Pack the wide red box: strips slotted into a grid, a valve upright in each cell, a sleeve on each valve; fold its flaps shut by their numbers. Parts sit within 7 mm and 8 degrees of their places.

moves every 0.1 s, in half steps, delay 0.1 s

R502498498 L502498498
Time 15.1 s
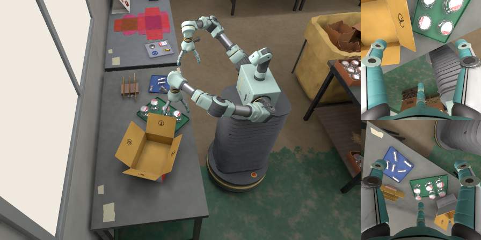C552 R511797616500600500513500401142t500418647i571541647m429541647e554763666 L489812518500600500487500599142t500582647i571459647m429459647e545763476

R502494498 L504494499
R502484498e494486497 L504484499e497490506
R503468496e494470497 L504468499e497474504
R505450497e494454497 L503452496e497458504
R505438497e497444495 L503440496e499448506
R504430499e498438491 L503432496e498442510
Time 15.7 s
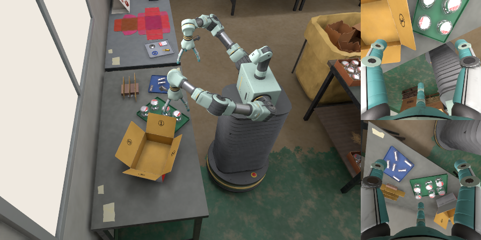C552 R511793616500600500513500401142t500418647i571541647m429541647e554758666 L489808518500600500487500599142t500582647i571459647m429459647e545759476

R502434498e497440493 L504434499e498444510
R502440498e497444495 L504440499e497448507
R502446498e494448497 L504446499e497452506
R502446498e494448497 L502448498e497452506
R503444496e495448495 L502446498e497450506
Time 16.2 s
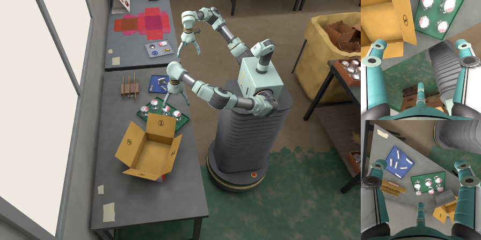C552 R511780616500600500513500401142t500418647i571541647m429541647e554746666 L489795518500600500487500599142t500582647i571459647m429459647e546747477

R503446496e494448497 L502446498e497450506
R505444497e494448497 L504444499e497450506
R504444499e494448497 L505444497e497450506
R504446499e494450497 L505448497e495452503
R502456498e494454501 L503456496e494458501
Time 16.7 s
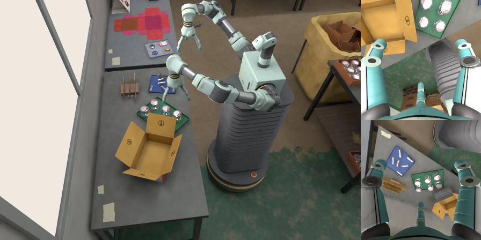C552 R511769616500600500513500401142t500418647i571541647m429541647e554735666 L489783518500600500487500599142t500582647i571459647m429459647e546736477

R502470498e492468500 L502470498e492470500
hold
hold
hold
hold
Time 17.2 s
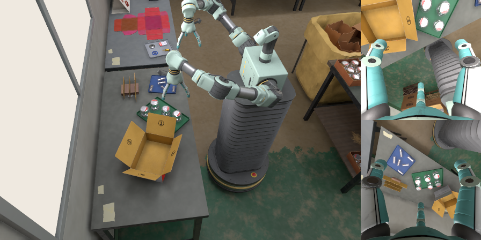C552 R511763617500600500513500401142t500418647i571541647m429541647e554728667 L489778518500600500487500599142t500582647i571459647m429459647e545729476

hold
hold
hold
B502499506
B506496517
B510493530
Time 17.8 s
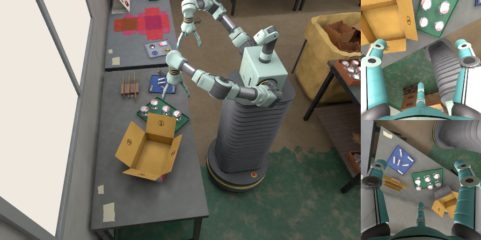C552 R510763616500600500513500401142t500418647i571541647m429541647e553729666 L489778518500600500487500599142t500582647i571459647m429459647e545729476

B515491541
B519489551
B522487560
B524485568
L507496497 B527484575
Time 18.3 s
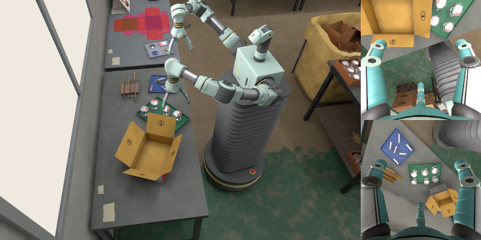C552 R493763601500600500529500404142t500418647i571541647m429541647e527729657 L488778500500600500471500596142t500582647i571459647m429459647e550729468

B528484579
B529484580
B529484580
B528484578
B526485574
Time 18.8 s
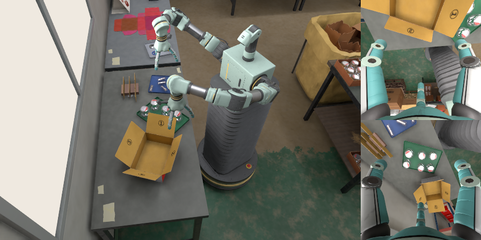C552 R470763567500600500554500416142t500418647i571541647m429541647e487728630 L493778469500600500446500584142t500582647i571459647m429459647e562729455

B524485568
B522487561
B518489552
B514491541
B510493529
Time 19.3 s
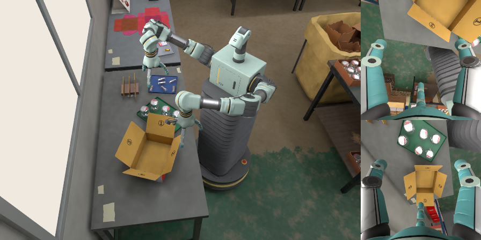C552 R458763534501600500573500431142t500418647i571541647m429541647e460728600 L504778445500600500427500569142t500582647i571459647m429459647e574729448

B506496517
hold
hold
hold
hold
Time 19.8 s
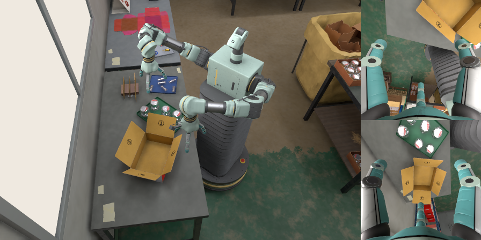C552 R457763526500600500577500436142t500418647i571541647m429541647e454728593 L507778439500600500423500564142t500582647i571459647m429459647e578729446

hold
R497504506t500502500i498499500m502499500
R495512515500498500500t500511500i491495500m509495500
R489526535500496500500t500512500i490494500m510494500
R484540552500492500500t500510499i491495499m509495499
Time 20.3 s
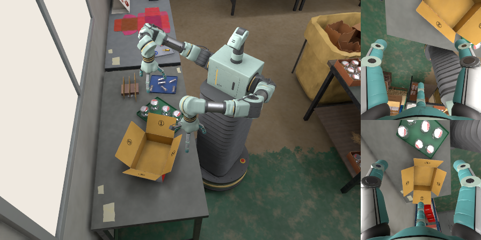C552 R456764527500600500577500436139t500422647i567539647m433539647e454729593 L507778439500600500423500564142t500582647i571459647m429459647e577729447

R475552566500488500500t500507499i491495499m509495499
R471560576500484500500t500505500i490494500m510494500
R468564579500482500500t500505500i489494500m511494500
R468566579500482500500t500506500i489494500m511494500
R469566577500480502500t500508500i490494500m510494500
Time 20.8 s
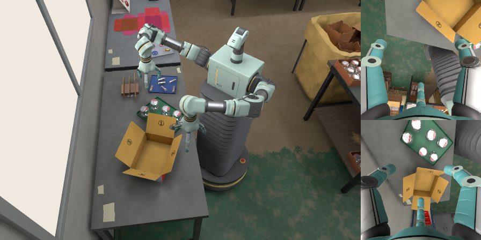C552 R450775540501600500582499443105t500436647i551529647m449529647e452739607 L507778440500600500423500564142t500582647i571459647m429459647e577729446

R469564577500480502500t500508500i490494500m510494500
R468564579500480500500t500509500i490494500m510494500
R468564579502480500500t500509500i490494500m510494500
R468566579502480500500t500509500i490494500m510494500
R468566579502480500500t500512500i490494500m510494500
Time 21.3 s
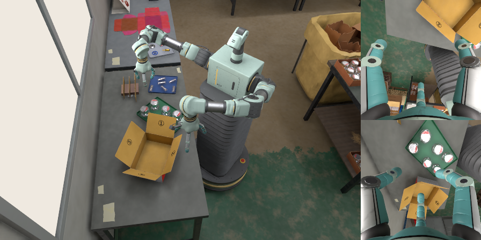C552 R442790557501600499589499455073t500449646i536521647m464521647e453752624 L507778440500600500423500564142t500582647i571459647m429459647e577729446

R468566579500480500500t500512500i490494500m510494500
R468564579500480500500t500512500i490494500m510494500
R468564579500480502500t500512500i495497500m505497500
R468564581502480502500t500512500i495497500m505497500
R468566581502480502500t500512500
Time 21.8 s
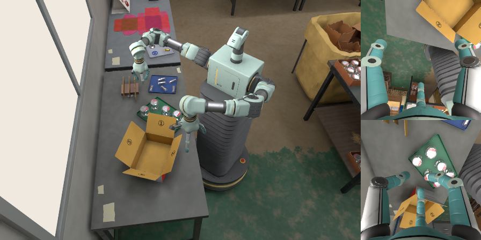C552 R434804574501600499595499469039t500467647i522512647m478512647e459765637 L507778440500600500423500564142t500582647i571459647m429459647e577729446

R468566579502480500500t500506498i489494496m511494496
R468566579500480500500t500502500i498499500m502499500
R468564579500480500500t500507497i491495496m509495496
R468566579500480502500t500517493i483490489m517490489
R468566579500480502500t500500501i501500500m499500500
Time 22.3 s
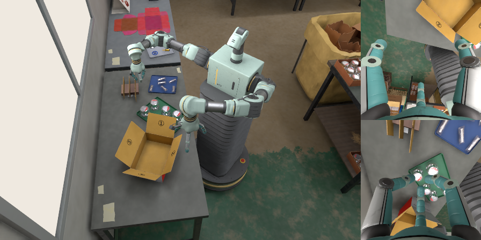C552 R427819590501600500599499484020t500479645i514508645m486508645e466777647 L507778440500600500423500564142t500582647i571459647m429459647e577729446

R468566579502480502500i510506505m490506505
R468566579502480500500
R469566577502480500500e521522516
R469566577500480500500e518526512
R469568577500482502500e515522509
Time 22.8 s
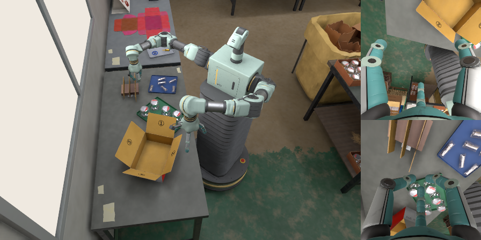C552 R419834607501600500600499498025t500479646i517510646m483510646e472783652 L507778440500600500423500564142t500582647i571459647m429459647e577729446

R469568575500482502500e509512506
R472566570500486502500e505496505
R478560563500490502500e498500500
R483546546
R490532529
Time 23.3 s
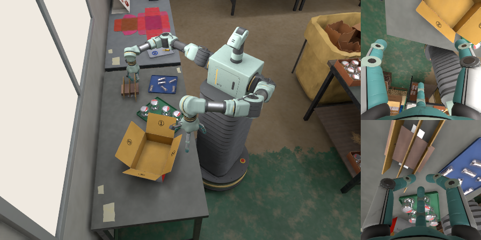C552 R412849622501600500599499510026t500479646i518510647m482511647e475785654 L507778440500600500423500564142t500582647i571459647m429459647e577729446

R497516514
hold
hold
hold
hold
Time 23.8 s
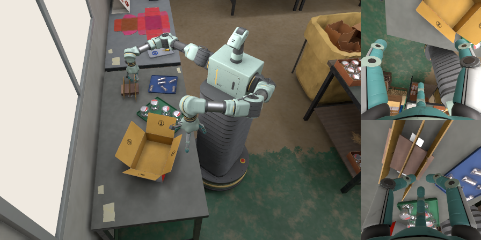C552 R410854626500600500599500511026t500479646i518511647m482511647e475786654 L507778439500600500423500564142t500582647i571459647m429459647e577729446

hold
R504494499
R506492499
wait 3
R502504500
R502516498
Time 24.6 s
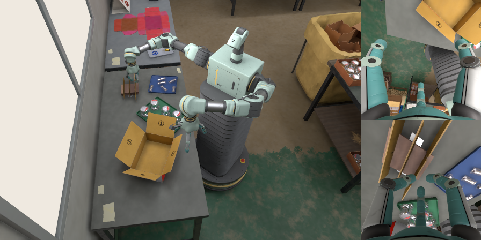C552 R411853626500600500599500511026t500479646i518511647m482511647e475786655 L507778440500600500423500564142t500582647i571459647m429459647e577729446

R498534498502498500500e484484489
R499548496e477480483
R498552498e473480481
R502546498500500500500e479480484
R504536501e479484484
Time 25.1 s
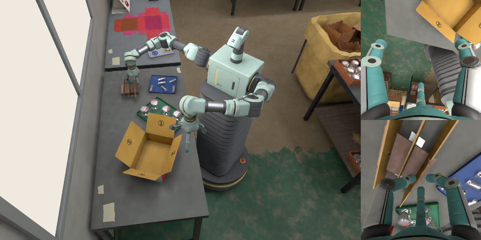C552 R410861625500600501599500512026t500479646i518511647m482511647e473784653 L507778440500600500423500564142t500582647i571459647m429459647e577729446

R504526501e484486487
R504512501
hold
R504498501
hold
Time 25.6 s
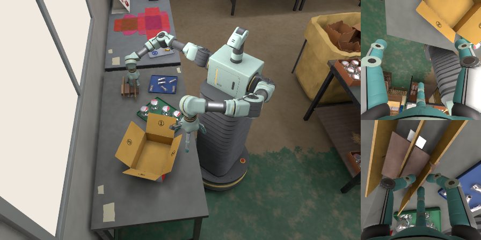C552 R410867625500600501599500512026t500479646i518511647m482511647e471782651 L507778440500600500423500564142t500582647i571459647m429459647e577729446

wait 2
Rt500505500i496497500m504497500
hold
Rt500505500i495497500m505497500
Rt500505500i495498500m505498500
Rt500505500i495498500m505498500
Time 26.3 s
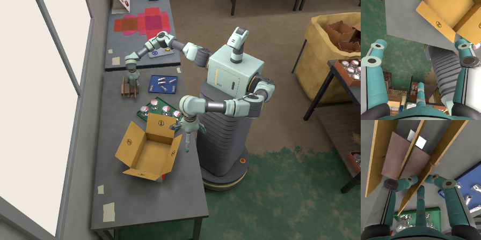C552 R410867625500600500599500512015t500485646i514508647m486508647e471782651 L507778440500600500423500564142t500582647i571459647m429459647e577729446

Rt500505500i495497500m505497500
Rt500505500i495497500m505497500
Rt500501500i495497500m505497500
Rt500499499i494496499m501499499
Rt500505497i495496496m505496496
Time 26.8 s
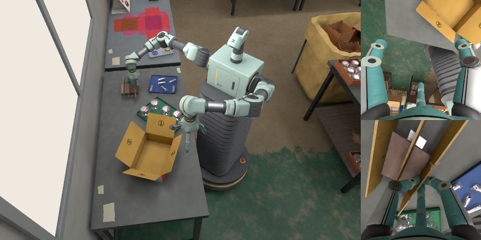C552 R410867625500600500599500512004t500489647i508505648m492505648e471782651 L507778440500600500423500564142t500582647i571459647m429459647e577729446

Rt500513494i489493492m512492492
Rt500518491i482489486m519489486
Ri482488486m519488486
hold
hold
R504486501t500516491 L514496501
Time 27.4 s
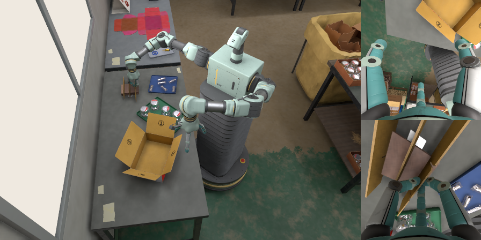C552 R410867625500600500599500512000t500491646i505504646m494504646e471782651 L507778440500600500423500564142t500582647i571459647m429459647e577729446

R504474499 L529496497
R504454499 L554496494
R505436497 L577498491
R507414493 L598498488
R509396483 L611498487
